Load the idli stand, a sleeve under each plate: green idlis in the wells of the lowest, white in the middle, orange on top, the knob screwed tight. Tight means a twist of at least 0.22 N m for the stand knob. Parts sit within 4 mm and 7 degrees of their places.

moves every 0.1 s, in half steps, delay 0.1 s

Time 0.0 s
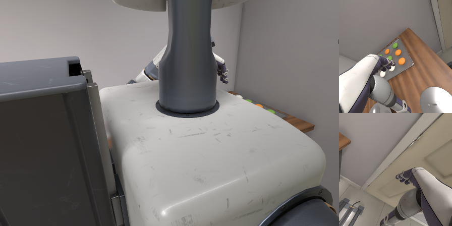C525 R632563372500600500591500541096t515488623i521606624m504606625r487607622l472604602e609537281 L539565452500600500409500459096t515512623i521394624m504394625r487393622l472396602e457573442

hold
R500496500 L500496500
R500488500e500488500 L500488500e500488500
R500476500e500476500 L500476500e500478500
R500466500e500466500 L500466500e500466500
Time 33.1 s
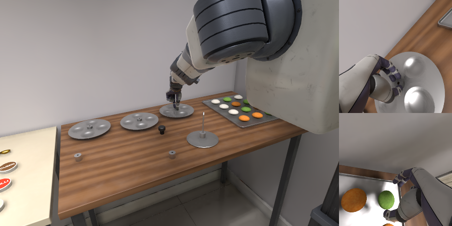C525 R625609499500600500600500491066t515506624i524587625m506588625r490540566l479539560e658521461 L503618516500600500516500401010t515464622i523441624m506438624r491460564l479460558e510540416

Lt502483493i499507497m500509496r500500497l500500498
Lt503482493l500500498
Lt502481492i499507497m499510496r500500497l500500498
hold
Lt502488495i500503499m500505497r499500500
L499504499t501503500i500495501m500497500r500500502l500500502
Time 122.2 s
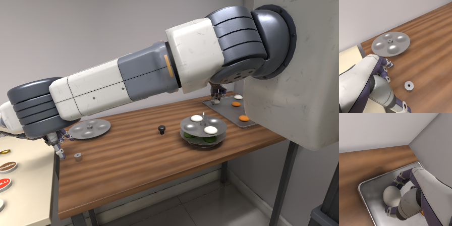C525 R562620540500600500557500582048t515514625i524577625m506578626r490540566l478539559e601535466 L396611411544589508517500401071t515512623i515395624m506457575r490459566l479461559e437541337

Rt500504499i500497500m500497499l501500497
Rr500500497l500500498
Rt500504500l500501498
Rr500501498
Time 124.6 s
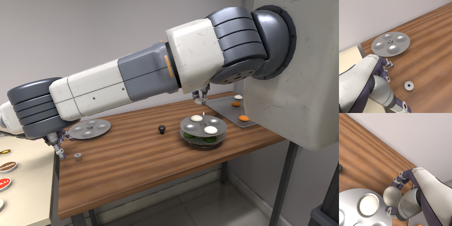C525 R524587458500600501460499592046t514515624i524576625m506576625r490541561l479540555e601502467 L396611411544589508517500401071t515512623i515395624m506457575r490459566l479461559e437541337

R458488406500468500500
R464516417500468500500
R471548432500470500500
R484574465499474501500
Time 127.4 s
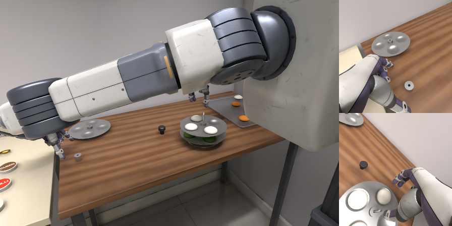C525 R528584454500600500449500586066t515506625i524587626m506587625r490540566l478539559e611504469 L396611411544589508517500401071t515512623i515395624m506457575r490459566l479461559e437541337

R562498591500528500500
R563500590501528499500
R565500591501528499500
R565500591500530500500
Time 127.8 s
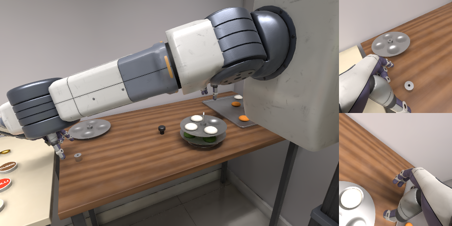C525 R542584474500600500468500595066t515506625i524587626m506587625r490540566l479539559e627504469 L396611411544589508517500401071t515512623i515395624m506457575r490459566l479461559e437541337

R565500591500530500500e551496494
R565500591501530499500
R562500591501530499500
R562504591500530500500
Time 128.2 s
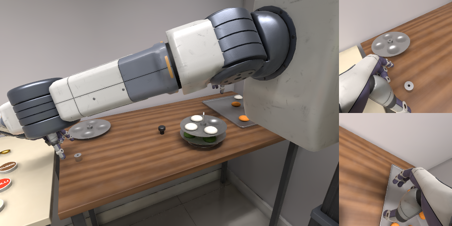C525 R556584493500600500490500600066t515506625i524587626m506587625r490540566l479539559e637504468 L396611411544589508517500401071t515512623i515395624m506457575r490459566l479461559e437541337

R563506590501532501500
R563510590503532500500
R563512590501530499500
R563516590500528500500
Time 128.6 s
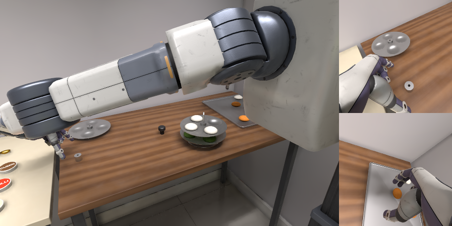C525 R570585513500600500513500599066t515506625i524587626m506587625r490540566l479539559e643507467 L396611411544589508517500401071t515512623i515395624m506457575r490459566l479461559e437541337

R562520588500528500500
R560526587501528499500e490516504
R559530586501526499500e483518506
R559536586501526501500e479528507
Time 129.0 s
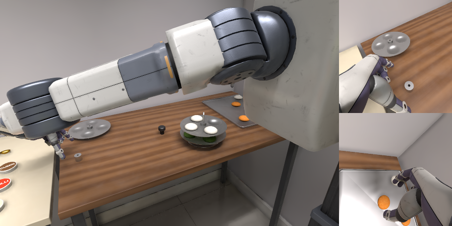C525 R584590531500600500534500594066t515506625i524587626m506587625r490540566l479539559e641511467 L396611411544589508517500401071t515512623i515395624m506457575r490459566l479461559e437541337

R558542584501526501500
R556548583501524499500
R553552577501522499500
R542556560503518500500
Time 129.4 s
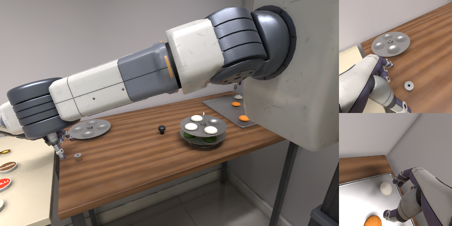C525 R597600549500600499551500586066t515506625i524587625m506587625r490540566l479539559e633520469 L396611411544589508517500401071t515512623i515395624m506457575r490459566l479461559e437541337

R527554541503514500500
R513536521
R503512506500502500500
hold
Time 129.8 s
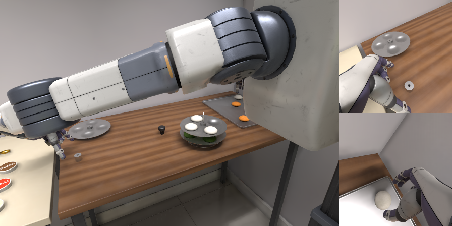C525 R603609557500600500558500582066t515506625i524587625m506587625r490540566l479539559e627528469 L396611411544589507517500401071t515512623i515395624m506457575r490459566l479461559e437541337

R499500499
hold
R497504500
R496524499
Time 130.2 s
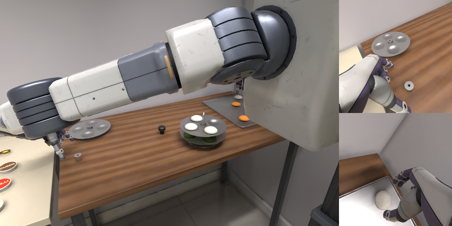C525 R603609557500600500558500581066t515506625i524587625m506587625r490540566l479539559e627528469 L396611411544589508517500401071t515512623i515395624m506457575r490459566l479461559e437541337

R494546497501500499500
R497552497
R499546499
R500528500
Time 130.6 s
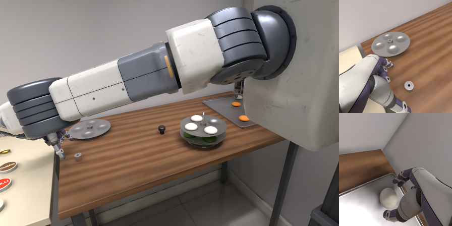C525 R602618556501600500558499582066t515506625i524587625m506587625r490540566l479539559e622535468 L396611411544589508517500401071t515512623i515395624m506457575r490459566l479461559e437541337

hold
R500500500
hold
Rt500504500i500496500m500495500
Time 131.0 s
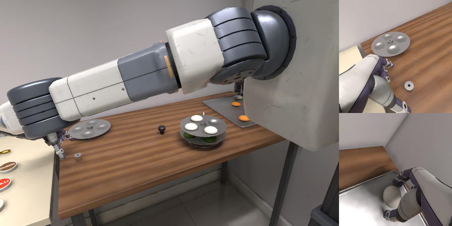C525 R602620556500600500558499582066t515506625i524587625m506587625r490540566l479539559e621536468 L396611411544589508517500401071t515512623i515395624m506457575r490459566l479461559e437541337

Rt500511500i500488500m500488500
Rm500488500
Rt500510500i500490500m500495500
Rt500498500m500499500
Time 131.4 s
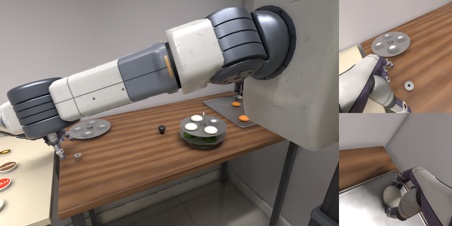C525 R602620556500600500558499582047t515514625i524576626m506577625r490540566l479539559e621536468 L396611411544589508517500401071t515512623i515395624m506457575r490459566l479461559e437541337

Rt501502499i500499499m500498499r500500499
Rt501503499r500500498l500500498
Rt501506500i499499500m500497500r500500497
Rt500505500r500500497l500500497
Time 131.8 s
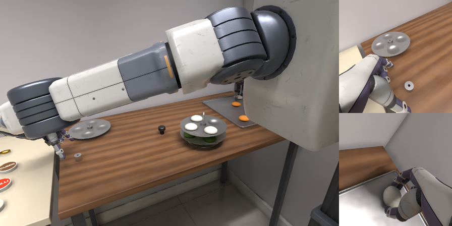C525 R602620556500600500558499582047t515514624i524576625m506576625r490540564l479540558e621536468 L396611411544589508517500401071t515512623i515395624m506457575r490459566l479461559e437541337

hold
Ri500497499m500497499r500501498l500501498
R499498499
R494480489
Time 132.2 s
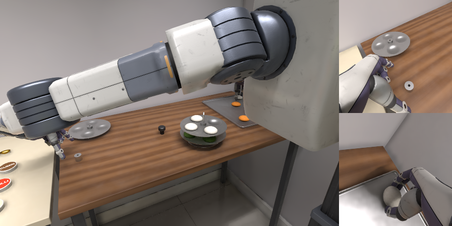C525 R602620556500600500558499582046t515514625i524575625m506576625r490540561l479540555e621536468 L396611411544589508517500401071t515512623i515395624m506457575r490459566l479461559e437541337

R487460476500498500500
R474452452500494500500
R462458427500494500500
R455462411499494501500
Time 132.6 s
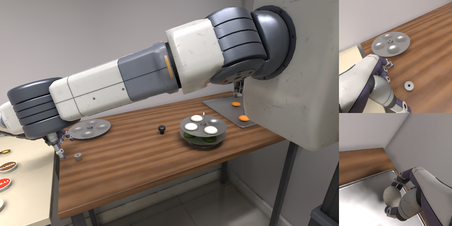C525 R596611546501600501555499583046t515514625i524575625m506576625r491541561l479541555e631525469 L396611411544589508517500401071t515512623i515395624m506457575r490459566l479461559e437541337

R452466411497492500500
R451470410499492499500
R449472409499492499500e511466500
R452474409499490501500e504468499
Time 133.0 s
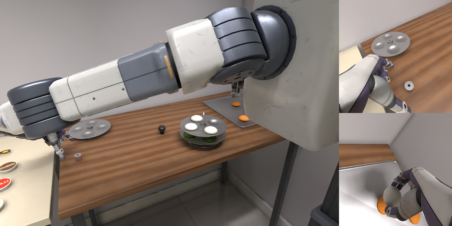C525 R586605527501600501551499586046t515514625i524575625m506576625r491541561l479541555e637517469 L396611411544589508517500401071t515512623i515395624m506457575r490459566l479461559e437541337

R449476409499490501500e497476500
R451480407497490500500
R449478409497490500500
R449484406499492499500
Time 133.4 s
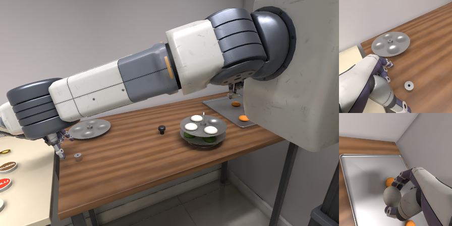C525 R575600508500600500544500590046t515514625i524575625m506576625r491541561l479541555e636512469 L396611411544589508517500401071t515512623i515395624m506457575r490459566l479461559e437541337

R448486407499492499500
R448488407499490501500
R449490409499490501500
R452494409499490499500
